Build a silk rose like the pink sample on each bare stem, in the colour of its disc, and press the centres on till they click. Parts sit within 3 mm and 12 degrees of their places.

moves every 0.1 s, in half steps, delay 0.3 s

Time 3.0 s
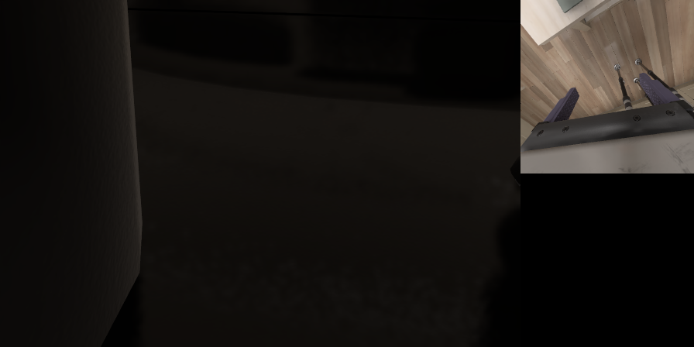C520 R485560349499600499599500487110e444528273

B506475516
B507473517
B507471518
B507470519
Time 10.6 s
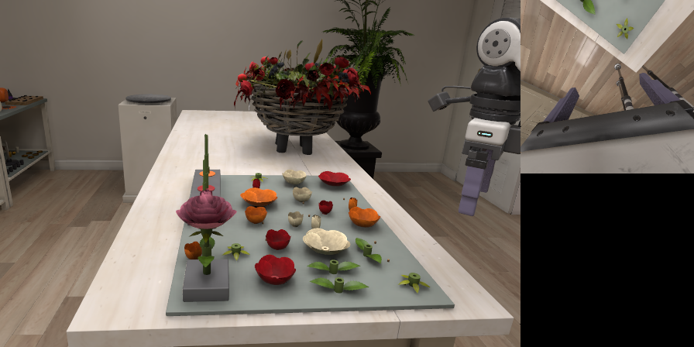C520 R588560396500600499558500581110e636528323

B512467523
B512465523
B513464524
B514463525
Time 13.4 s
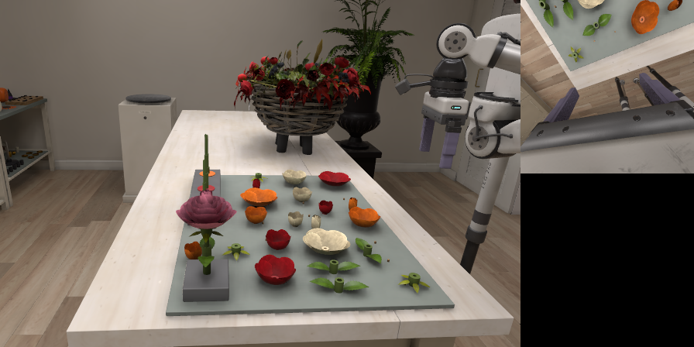C520 R595560454501600500502500600110e675528421

B515460527
B514461526
B514462526
B513463525
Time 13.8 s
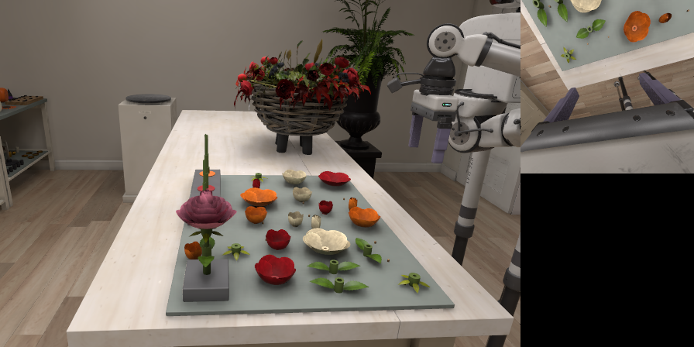C520 R593560461501600500494500600110e676528436

B513464524
B512466523
B512468522
B511469521
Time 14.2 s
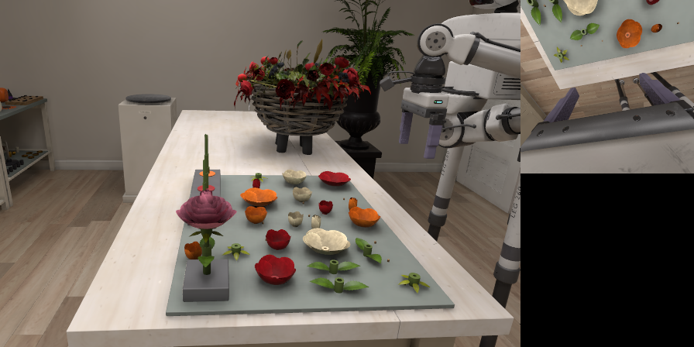C520 R591560470501600500486500599110e675528450

B511471520
B510473519
B509474517
B508476516
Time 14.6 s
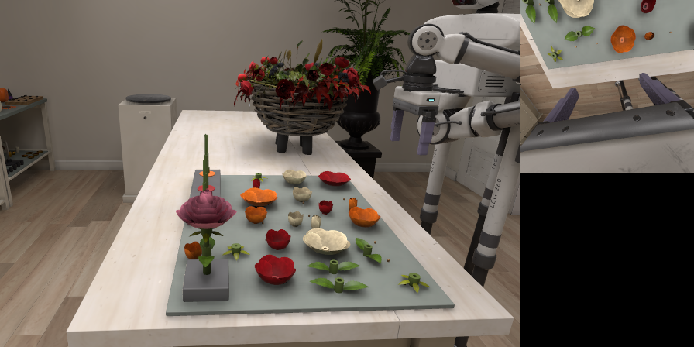C520 R588560475501600500480501598110e674528461

B508478515
B507480514
B506482512
B505484511
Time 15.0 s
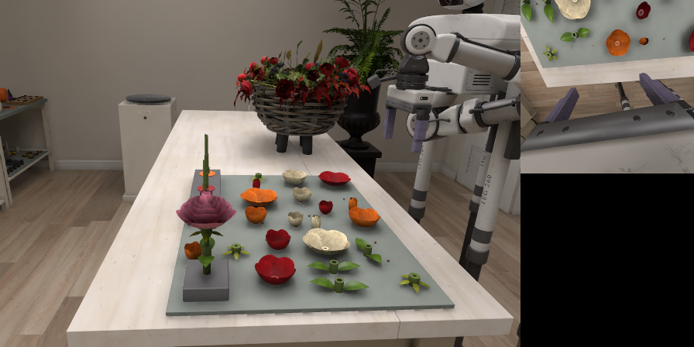C520 R586560479501600500475501597110e672528470

B505486509
B504488508
B504490506
B503493505
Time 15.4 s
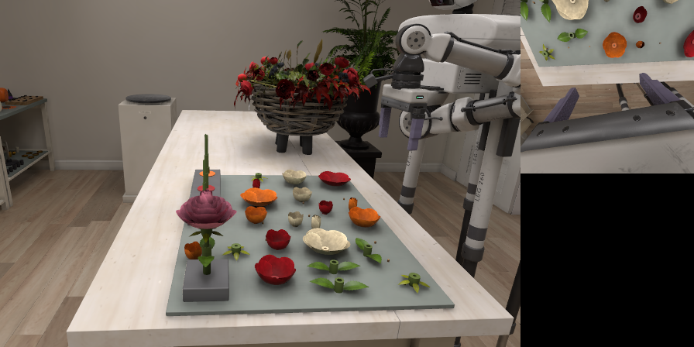C520 R585560482501600500472501596110e671528476

B502495504
B501497503
hold
hold
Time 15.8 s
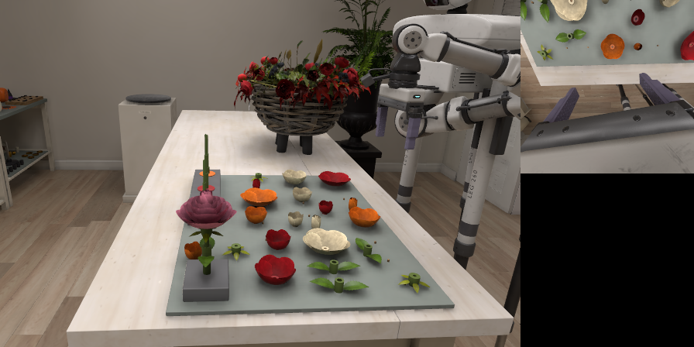C520 R584560483501600500471501596110e670528478

hold
R493506485500502500460
R482514470500504500460
R472524450500508500460
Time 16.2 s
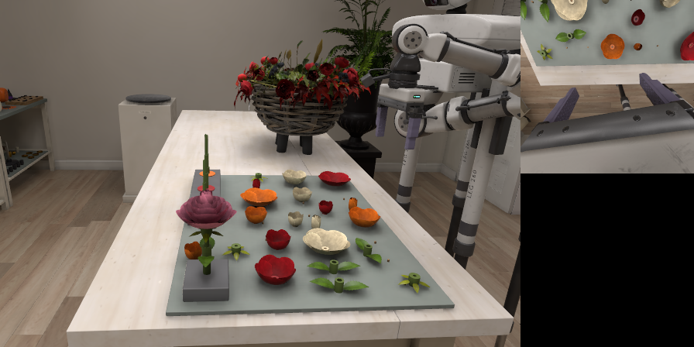C520 R584560483501600500471500596110e670528479

R464532434500510500500
R457536424500512500460e463516473
R454540417499514502460e466492485
R454542414497514500460e462492485
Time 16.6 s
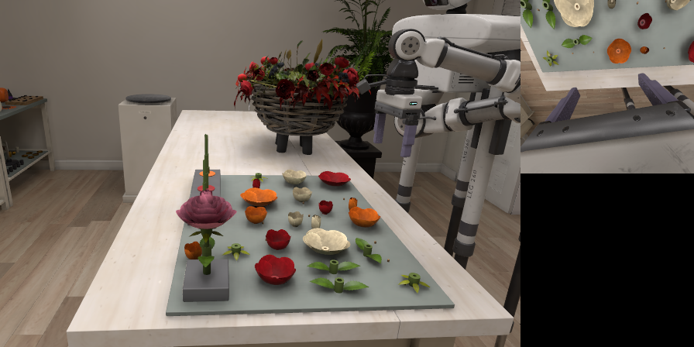C520 R579565473501600500476500597091e665531474

R454542414497514500465e455508477
R452544416499514502500
R452544416499512502500
R452544416499512502500
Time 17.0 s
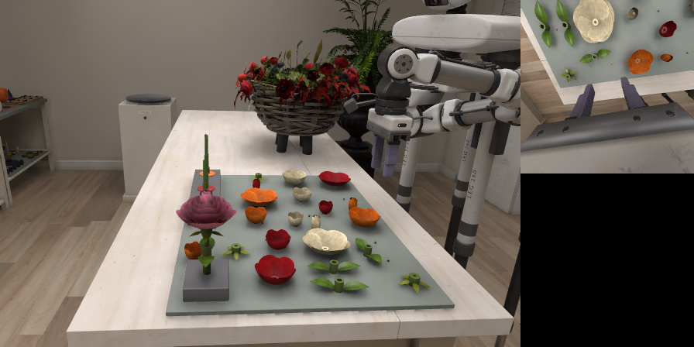C520 R568575453501600500487500599028e656532469

R454546417497514500500
R454550417497514500500e443526480
R456550418499514502500e439524482
R456552418499514502500e439530485
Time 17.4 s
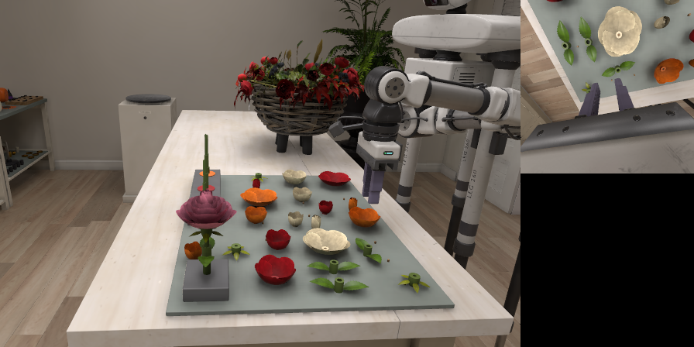C520 R559583438501600500495500600028e644539463

R458556422497512500500e433532486
R464556437497512500500e441530489
R473554453499510502500e458530494
R486544472499506502500
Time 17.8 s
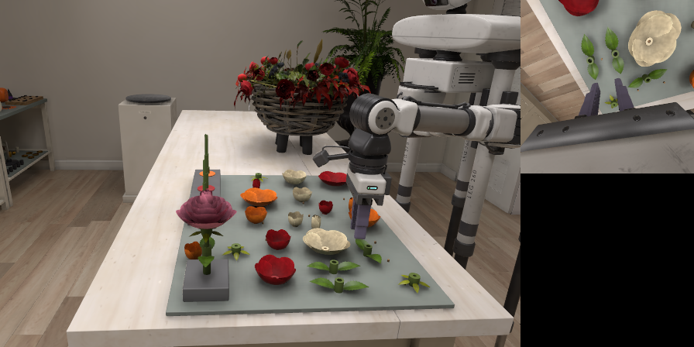C520 R550594420501600501505499600028e630545460

R494534488
R500518497
hold
R500500500
